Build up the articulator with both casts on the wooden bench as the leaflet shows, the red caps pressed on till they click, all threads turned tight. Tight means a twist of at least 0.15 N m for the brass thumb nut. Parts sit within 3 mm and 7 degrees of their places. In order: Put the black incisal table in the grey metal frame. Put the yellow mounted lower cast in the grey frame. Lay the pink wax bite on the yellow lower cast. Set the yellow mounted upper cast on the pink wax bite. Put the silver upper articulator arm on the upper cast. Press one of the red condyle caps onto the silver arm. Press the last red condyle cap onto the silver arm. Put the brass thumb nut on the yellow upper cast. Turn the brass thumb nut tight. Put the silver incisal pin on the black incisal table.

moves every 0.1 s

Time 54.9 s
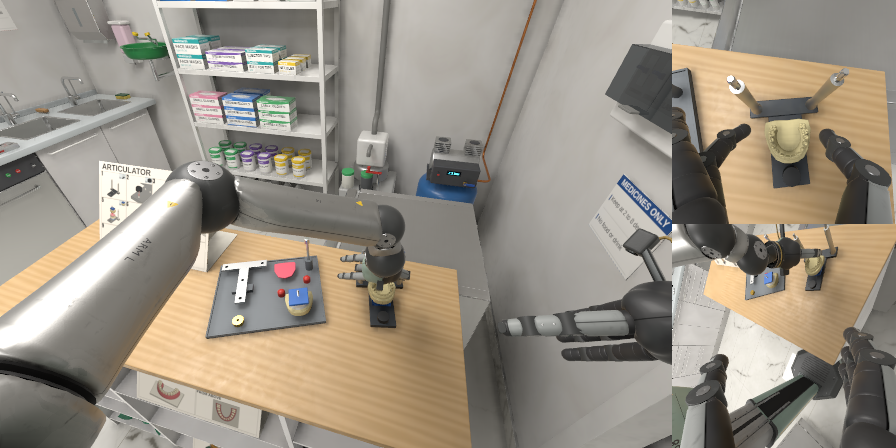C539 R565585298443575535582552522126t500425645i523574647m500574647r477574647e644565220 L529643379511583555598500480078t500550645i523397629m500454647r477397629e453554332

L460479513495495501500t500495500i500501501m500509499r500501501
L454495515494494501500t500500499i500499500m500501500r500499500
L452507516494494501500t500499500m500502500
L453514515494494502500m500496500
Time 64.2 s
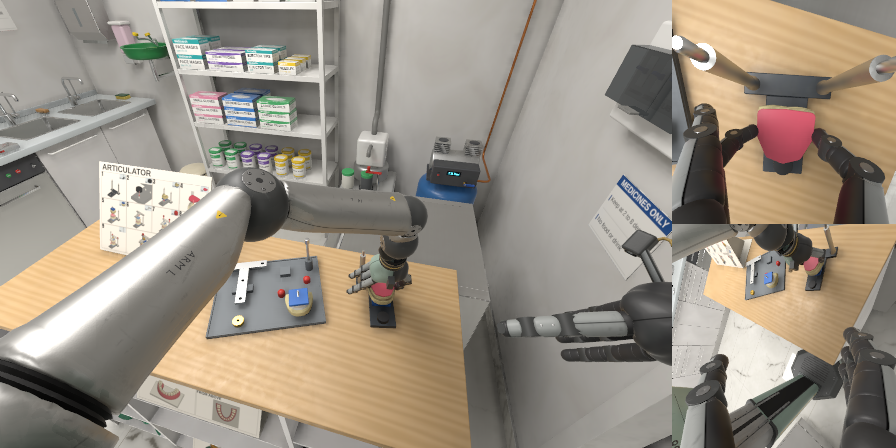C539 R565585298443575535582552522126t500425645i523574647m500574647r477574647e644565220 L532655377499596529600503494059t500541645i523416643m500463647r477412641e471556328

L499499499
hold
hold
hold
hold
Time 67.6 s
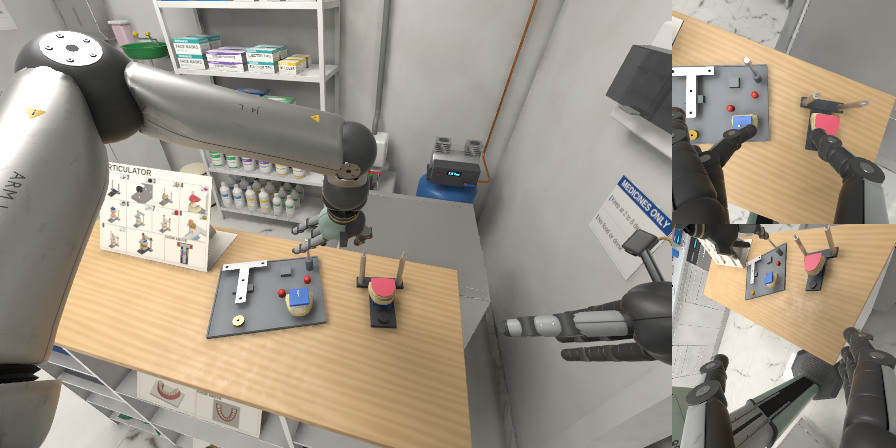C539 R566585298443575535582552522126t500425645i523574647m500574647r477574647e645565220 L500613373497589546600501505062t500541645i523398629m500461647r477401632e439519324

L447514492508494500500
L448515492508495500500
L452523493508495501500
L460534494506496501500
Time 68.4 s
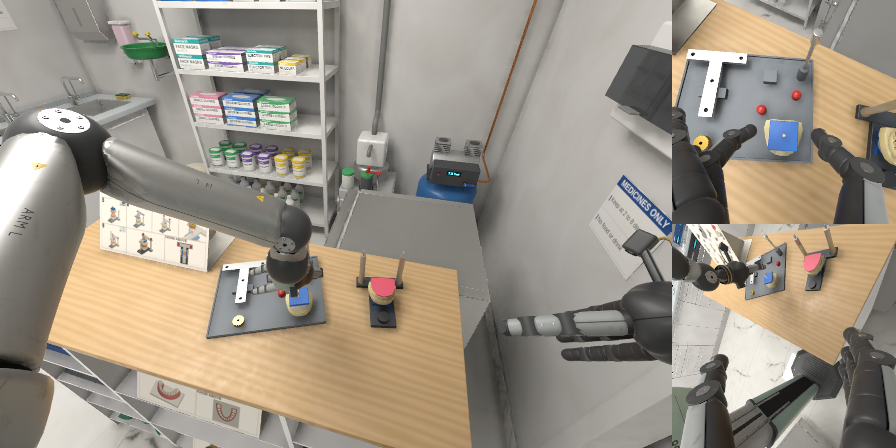C539 R566585298443575535582552522126t500425645i523574647m500574647r477574647e644565220 L475642370492582556599500514062t500541645i523398629m500461647r477401632e421537328

L499527498
L499515498
L499506499
hold
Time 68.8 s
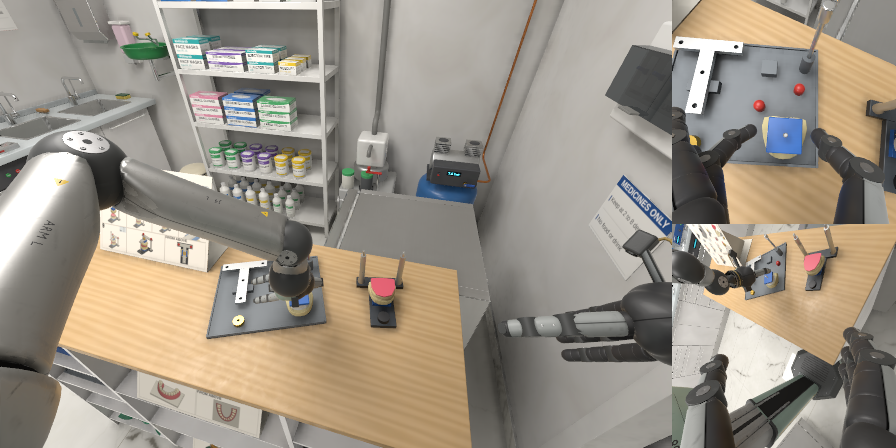C539 R566585298443575535582552522126t500425645i523574647m500574647r477574647e645565220 L475648370492582557599500514062t500541645i523398629m500461647r477401632e421544329

hold
hold
hold
hold
L500499498
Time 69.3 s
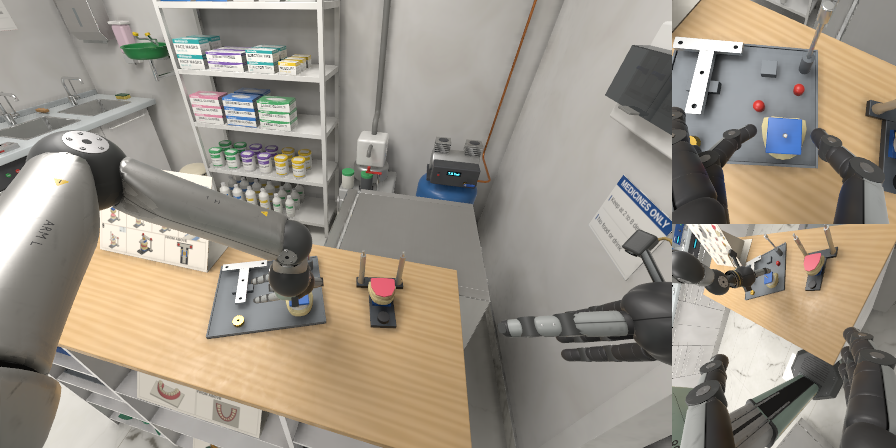C539 R566585298443575535582552522126t500425645i523574647m500574647r477574647e645565220 L475648370492582556599500514062t500541645i523398629m500461647r477401632e421544329

hold
hold
hold
L499503499
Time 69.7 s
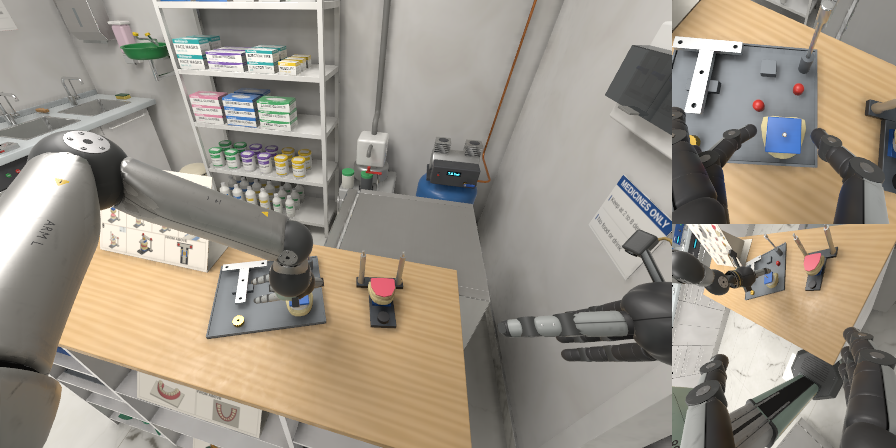C539 R566585298443575535582552522126t500425645i523574647m500574647r477574647e644565220 L475648370492582556599500514062t500541645i523398629m500461647r477401632e421544329

L500506499e498512501
L500510499e497520502
L499515499
L499517499
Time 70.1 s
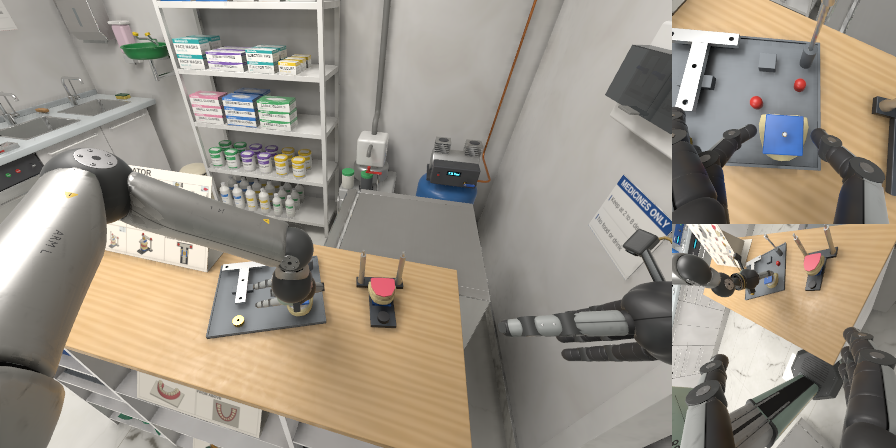C539 R566585298443575535582552522126t500425645i523574647m500574647r477574647e645565220 L476654370492582556599500514062t500541645i523398629m500461647r477401632e421550330

L499517499t500498500m500502500
L499512498t500495500m500505500
L499506499
Lt500495500m500505500
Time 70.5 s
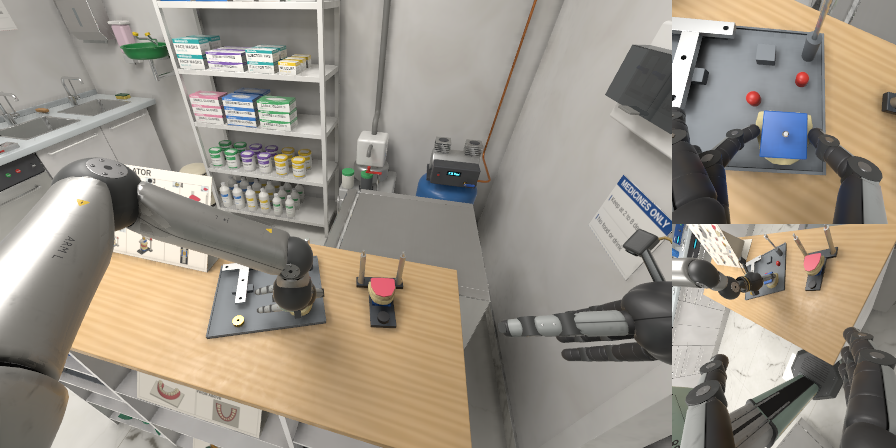C539 R566585298443575535582552522126t500425645i523574647m500574647r477574647e644565220 L475659370492582556599500514054t500537645i523398629m500465647r477401632e421553330

Lt500499500m500501500
Lt500496499i500501501m500507499
Lt500491498i500505504m500514497r500501500
Lt500485497i500506505m500521495r500503503
Lt500485497i500506505m500521494r500505504
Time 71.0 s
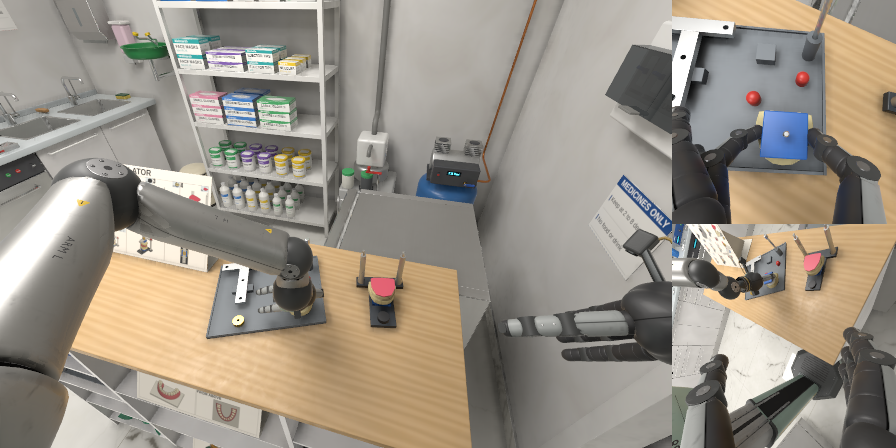C539 R566585298443575535582552522126t500425645i523574647m500574647r477574647e645565220 L475659370492582556599500514047t500534645i523401632m500470646r477404635e421554330

Lt500483497i500506505m500523494r500505503
L500496499t500483496i500507505r500505503
L500492499i500507505r500505504
L499487499i500507504r500507504
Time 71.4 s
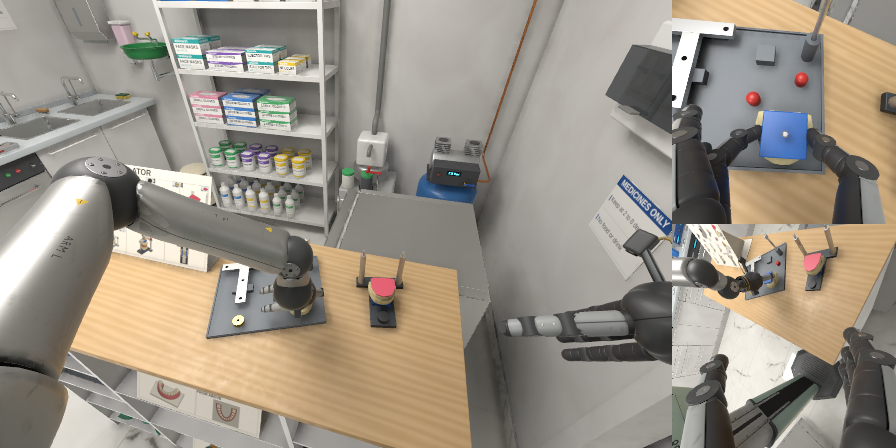C539 R566585298443575535582552522126t500425645i523574647m500574647r477574647e645565220 L476657370492582556599500514046t500533645i523409638m500469646r477410639e421553330

L499484499i500507504m500524493
L499486499i500507504
L499490499i500507504r500504502
Li500506503r500505502
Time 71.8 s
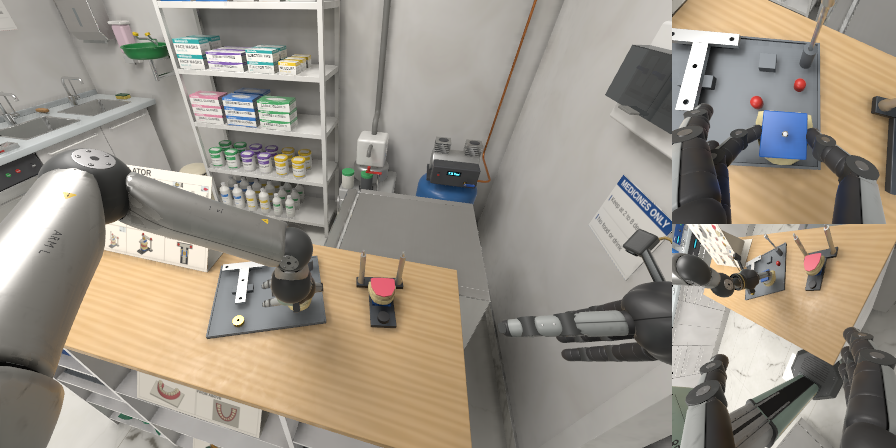C539 R566585298443575535582552522126t500425645i523574647m500574647r477574647e645565220 L475652370492582556599500514046t500533645i523417643m500469646r477417643e420550329

hold
Li500503501r500504502
L499498499
L499497499
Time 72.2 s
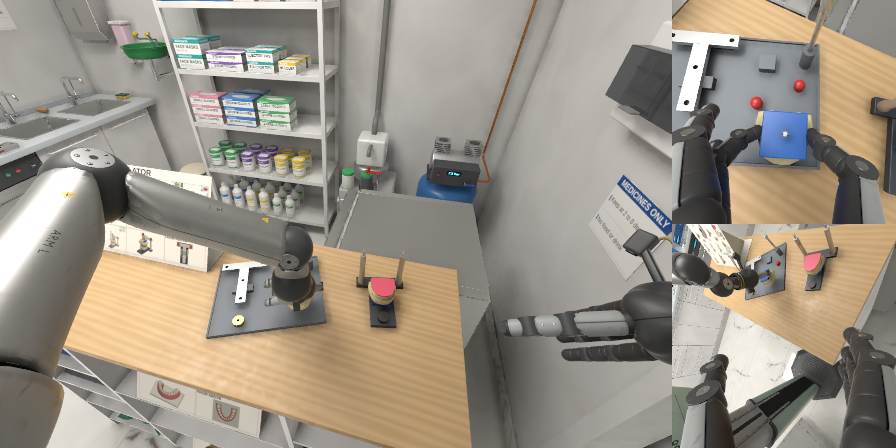C539 R566585298443575535582552522126t500425645i523574647m500574647r477574647e645565220 L476652370492582556599500514046t500533645i523422645m500469646r477422645e420550329

L500494499
L502489499
L510483500
L521481501500501500500
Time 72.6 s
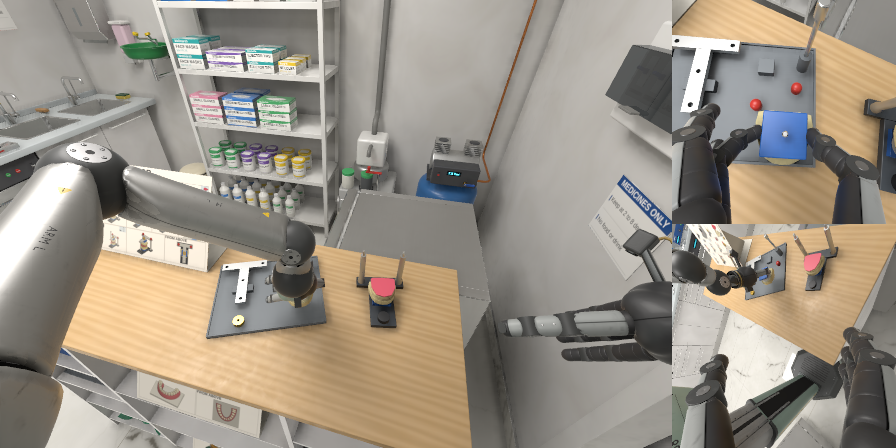C539 R566585298443575535582552522126t500425645i523574647m500574647r477574647e645565220 L477649370492582557599500514046t500533645i523422645m500469646r477422645e421547329

L534483503500503500500
L545487505501504500500
L550489505501504500500
L551490504500504500500e544496503
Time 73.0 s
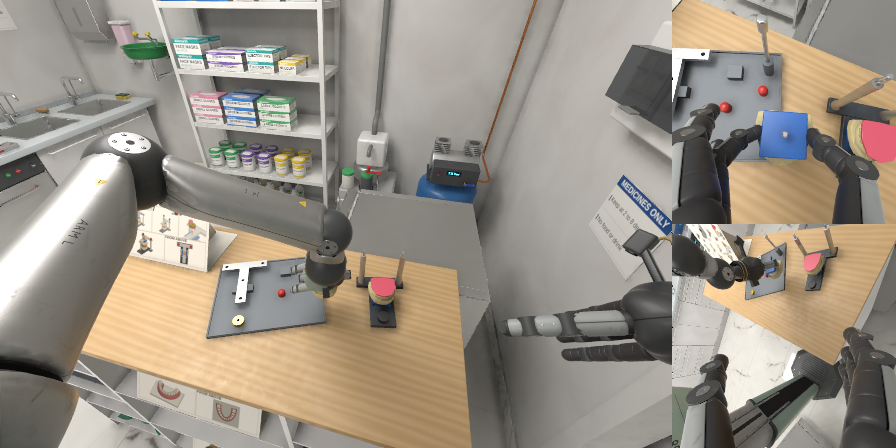C539 R566585298443575535582552522126t500425645i523574647m500574647r477574647e645565220 L493643372495582557600500509046t500533645i523422645m500469646r477422645e436546332

L551489504500505500500
L550489505500505500500
L548490505500504500500
L547491504501504500500
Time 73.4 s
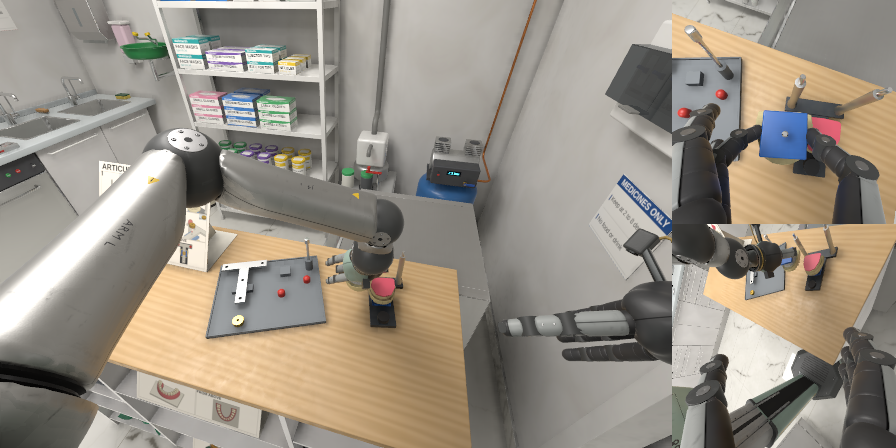C539 R565585298443575535582552522126t500425645i523574647m500574647r477574647e644565220 L518638375498582557600500502046t500533645i523422645m500469646r477422645e454545331

L541496503501504499500
L532502502500503499500
L517507501
L504508500
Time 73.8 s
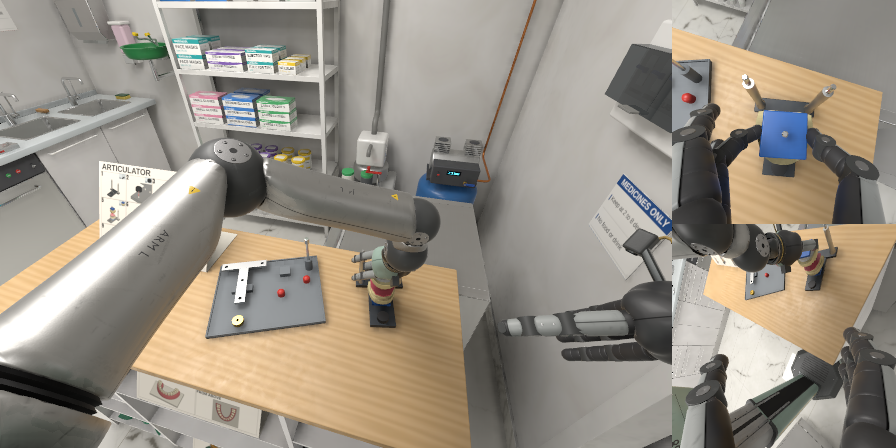C539 R565585298443575535582552522126t500425645i523574647m500574647r477574647e644565220 L532639376501582557600500498046t500533645i523422645m500469646r477422645e465547329

L499505500
hold
hold
hold
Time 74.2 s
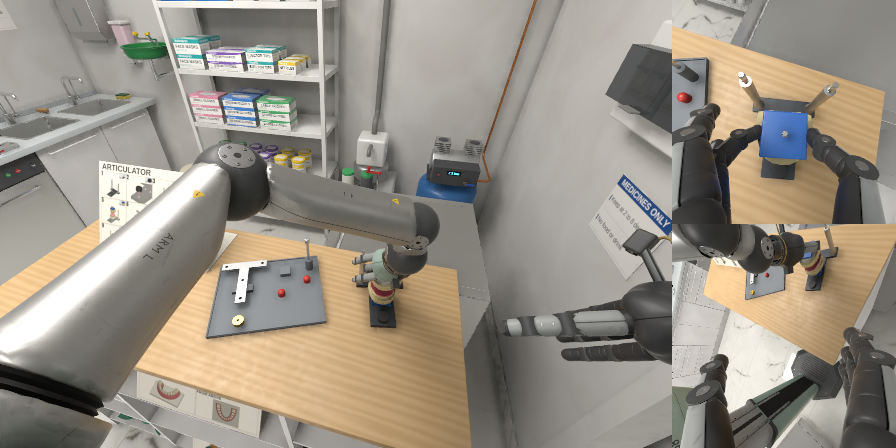C539 R565585298443575535582552522126t500425645i523574647m500574647r477574647e644565220 L533640376501582557600500498046t500533645i523422645m500469646r477422645e466548329

hold
L498499498500501500500
hold
L498500499
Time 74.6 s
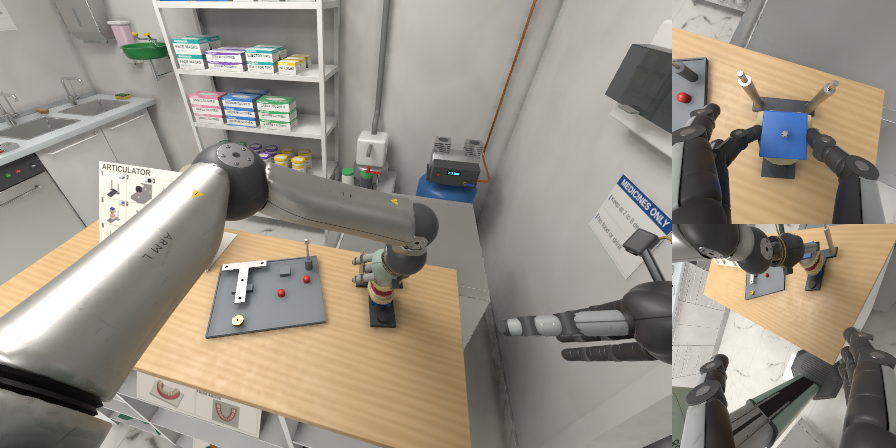C539 R565585298443575535582552522126t500425645i523574647m500574647r477574647e644565220 L532641376501582557600500497046t500533645i523422645m500469646r477422645e466548329

L499503499
L499504498
L499504499
L499504499
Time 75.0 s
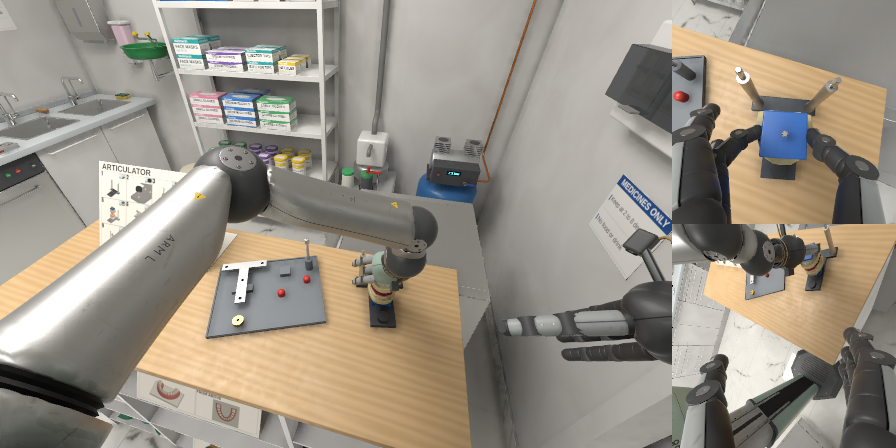C539 R565585298443575535582552522126t500425645i523574647m500574647r477574647e644565220 L533643376502582557600500497046t500533645i523422645m500469646r477422645e466549329

L498504499
L498498499
hold
hold
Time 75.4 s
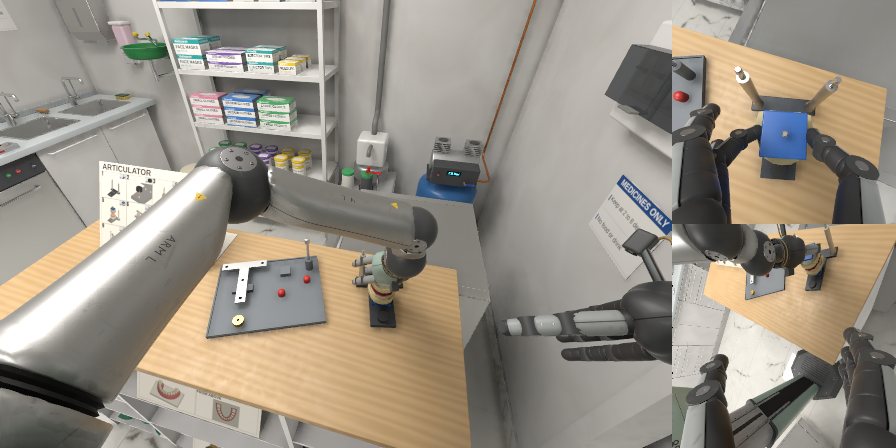C539 R565585298443575535582552522126t500425645i523574647m500574647r477574647e644565221 L533643376502582557600500497046t500533645i523422645m500469646r477422645e466549330

hold
hold
hold
Lt500492499m500514497
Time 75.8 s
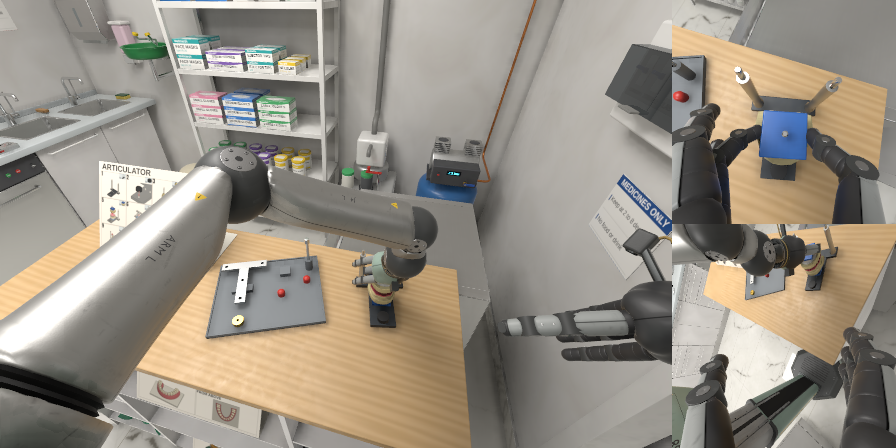C539 R565585298443575535582552522126t500425645i523574647m500574647r477574647e644565220 L533642376501582557600500497046t500533645i523422645m500469646r477422645e466549330

L498498499t500499500m500501500
Lt500501500m500499500
hold
Lt500501500m500500499
Lm500499500
Lt500504500m500496500
Lt500506500i500488494m500495500r500488493
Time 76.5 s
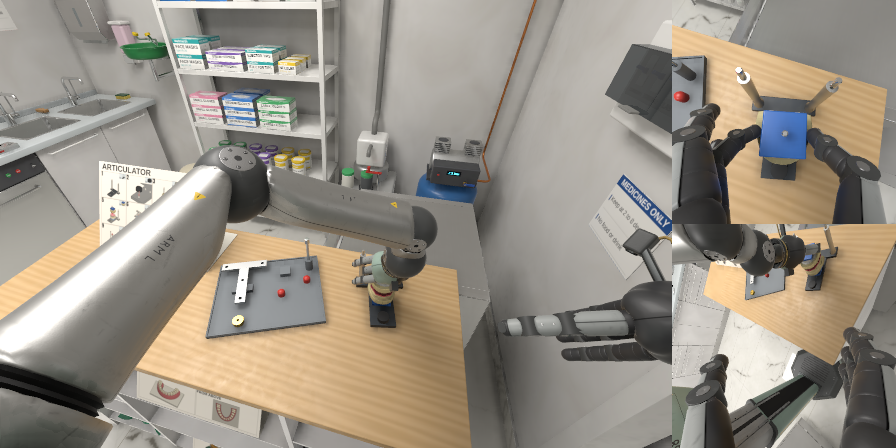C539 R565585298443575535582552522126t500425645i523574647m500574647r477574647e644565220 L532642376502582557600500497051t500535645i523422645m500466646r477422645e466549330

Lt500504500i500483491r500482489
Li500481488r500481488
L499498499t500498500i500485489m500502500r500484489
L499494499t500495500m500505500
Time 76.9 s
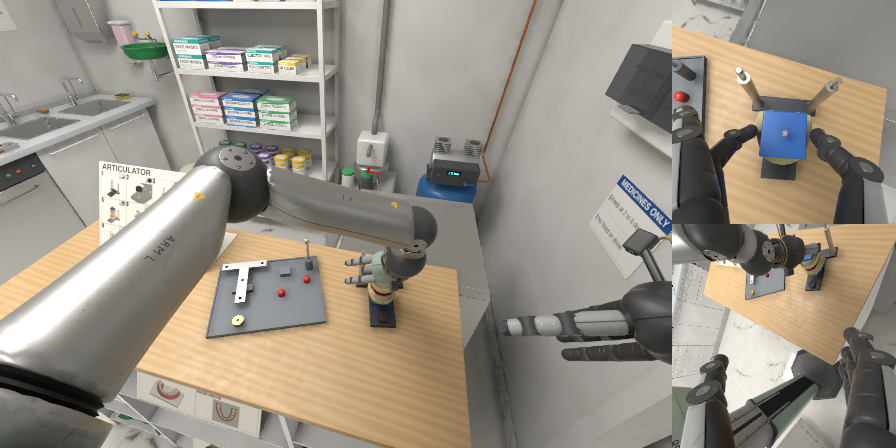C539 R565585298443575535582552522126t500425645i523574647m500574647r477574647e644565220 L532642376501582557600500497059t500539645i523403634m500462646r477402633e466549330

L498489499
L496480500t500495500m500505500
L491474501t500495500m500505500
L475480504500499500500t500495500m500505500
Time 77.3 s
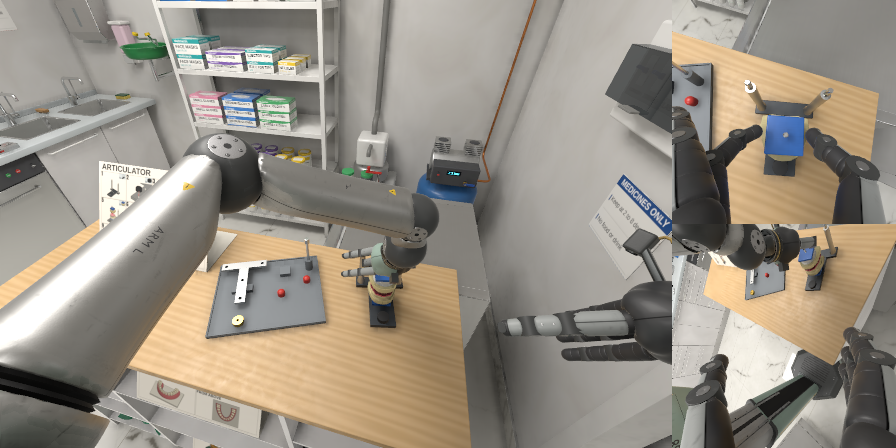C539 R565585298443575535582552522126t500425645i523574647m500574647r477574647e644565220 L531634377502582557600500497048t500534645i523399631m500468646r477397629e463544330

L460492508500498500500t500497500i500499499r500501500
L451502511500498500500t500492499i500501501m500511498r500503502
L450508511500498500500t500499500i500499499m500501500r500499500
L449511511500498500500i500498498
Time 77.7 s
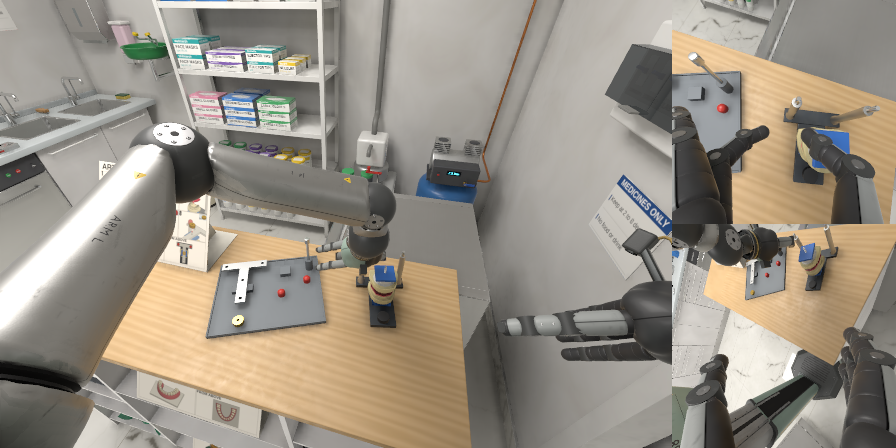C539 R565584298443575535582552522126t500425645i523574647m500574647r477574647e644565220 L512634381500582557600500500035t500528645i523400631m500476646r477399630e447543332

L450511510500498500500t500501500
L450511510501497500500t500501500i500497497
L451511510
L450511510500498500500e461503493
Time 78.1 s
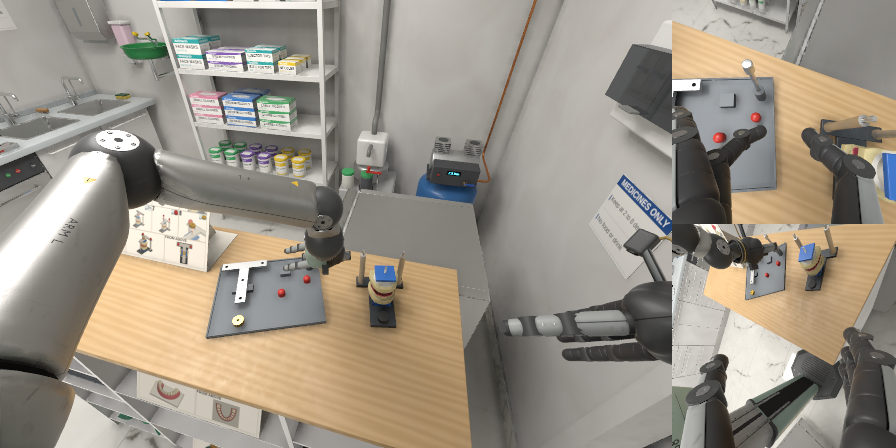C539 R566585298443575535582552522126t500425645i523574647m500574647r477574647e644565220 L494639386498581558600500503039t500530645i523400631m500472646r477397629e428545331

L450510511500497499500e464502492
L450510511
L450511510500498500500
L450511510500497500500
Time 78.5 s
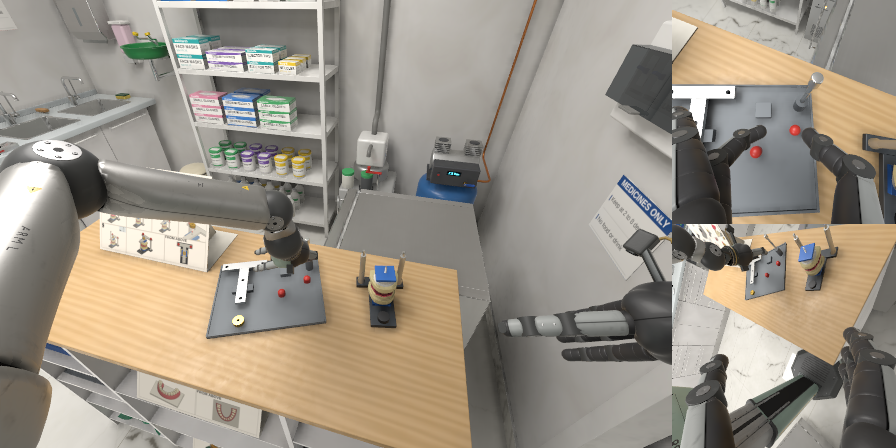C539 R566585298443575535582552522126t500425645i523574647m500574647r477574647e645565220 L472644391497582558600500506040t500530645i523400631m500472646r477397629e412547326

L451510511501497500500e467512486
L450510511501498500500e466516485
L451511510500498500500
L451511510500498500500
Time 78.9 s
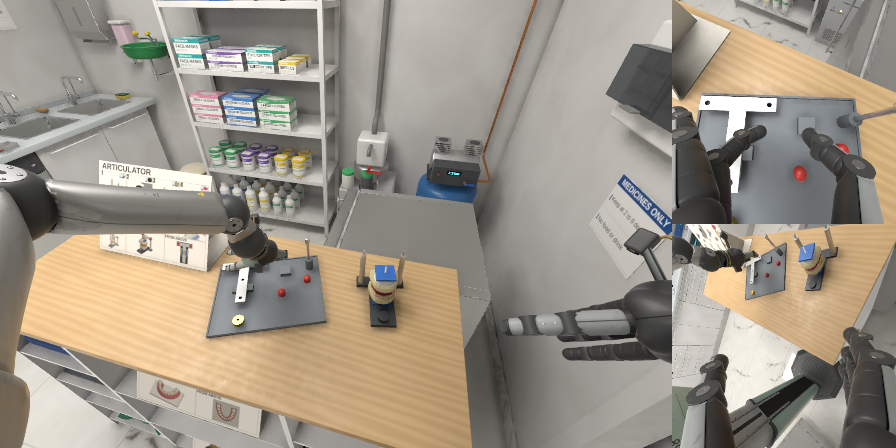C539 R566584298443575535582552522126t500425645i523574647m500574647r477574647e645565220 L451648396494581558599500510040t500530645i523399631m500472646r477397629e398551320

L454510510501498500500
L462513508501498500500e482516487
L472515505
L484514502
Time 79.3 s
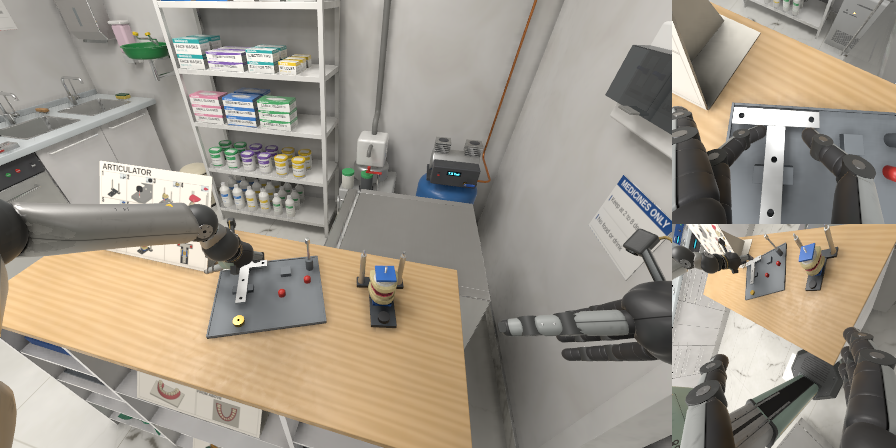C539 R566585298443575535582552522126t500425645i523574647m500574647r477574647e645565220 L432656401492581558599500513040t500530645i523399631m500472646r477397629e390557314

L495510501
L500505500
hold
L500499498
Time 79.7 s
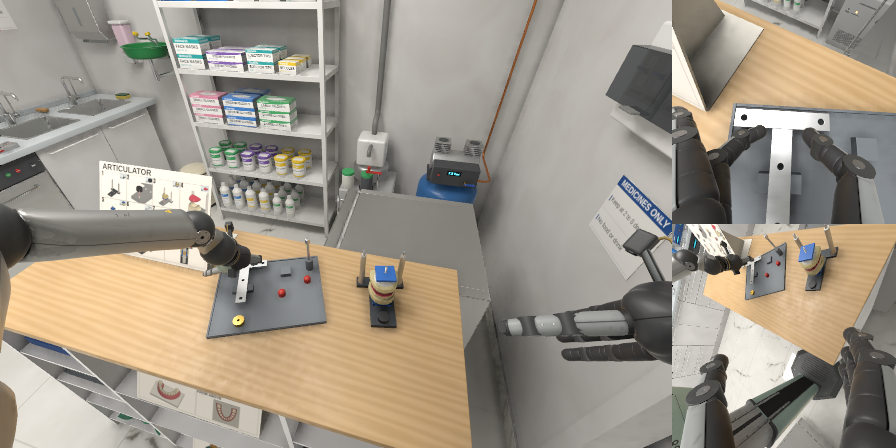C539 R566585298443575535582552522126t500425645i523574647m500574647r477574647e645565220 L430659401492581558599500513040t500530645i523399631m500472646r477397629e390558314

hold
hold
hold
L500502498500499500500
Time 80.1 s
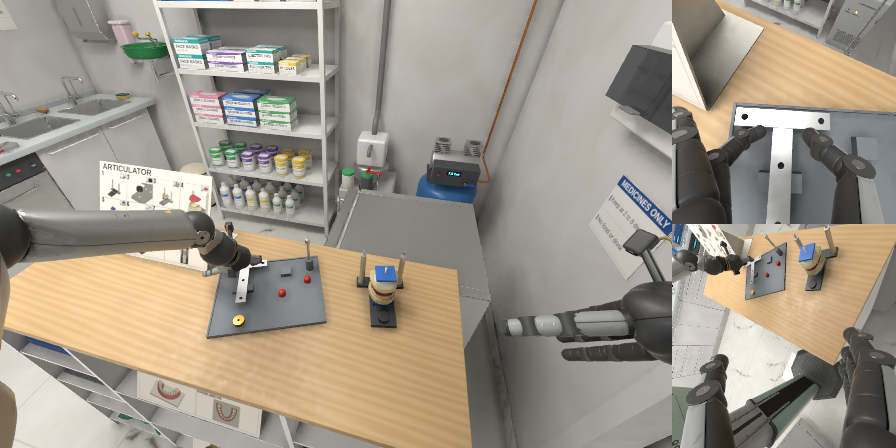C539 R566585298443575535582552522126t500425645i523574647m500574647r477574647e645565220 L430659401492581558599500513040t500530645i523399631m500472646r477397629e390558314

L500506498
L499513497
L499517497t500498500i500498498m500501500
L499513498t500495500m500505500
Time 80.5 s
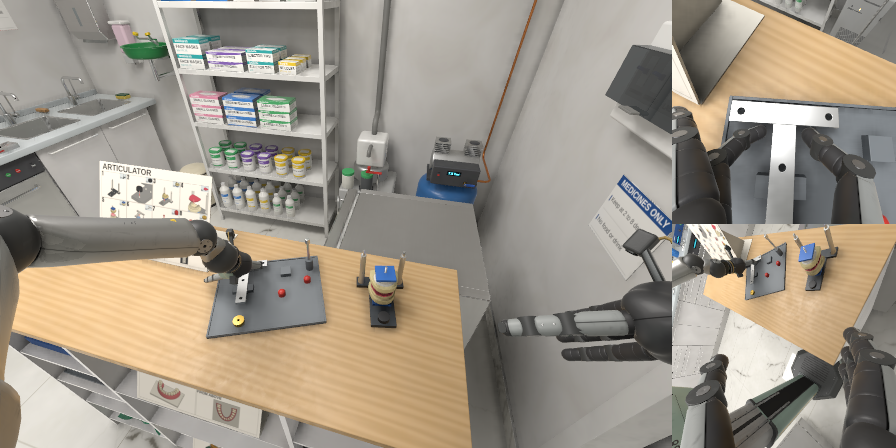C539 R566585298443575535582552522126t500425645i523574647m500574647r477574647e645565220 L430665400492581558599500514039t500529645i523400631m500473646r477397629e391561315

L500506499
Lt500495500m500504500
L500500498t500495500m500504500
Lt500495499i500498498m500508498r500502502
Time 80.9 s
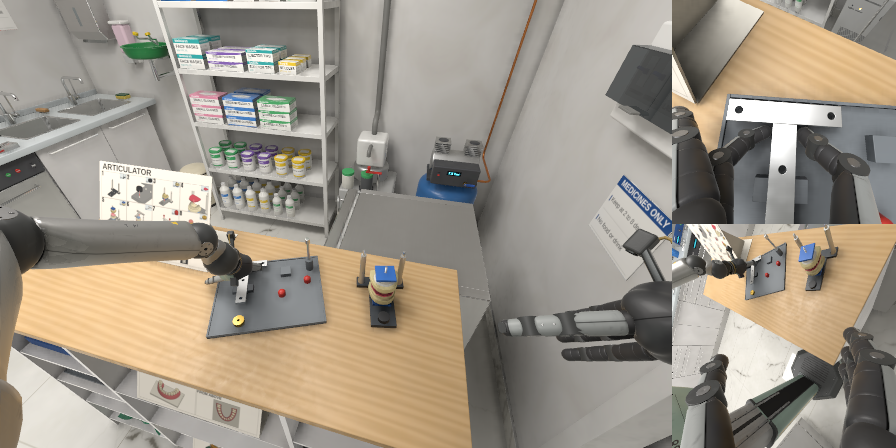C539 R566585298443575535582552522126t500425645i523574647m500574647r477574647e645565220 L430666400492581558599500514027t500524645i523400632m500478646r477397629e391562315

Lt500499500i500497497m500501500r500500501
Lt500499500m500501500
Lt500489497i500499499m500515495r500503502
Lt500480492i500502501m500529487r500505504
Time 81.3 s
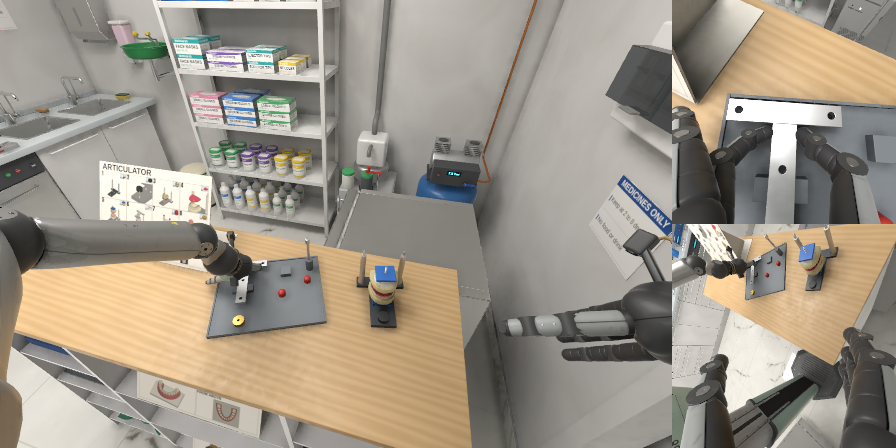C539 R566585298443575535582552522126t500425645i523574647m500574647r477574647e645565220 L430666400492581558599500514023t500522645i523402633m500481646r477401633e391562315

Lt500475489i500505504m500534482r500506505
Li500505504r500505504
L500496499t500476489i500504503m500534482r500504503
L500492499r500504502
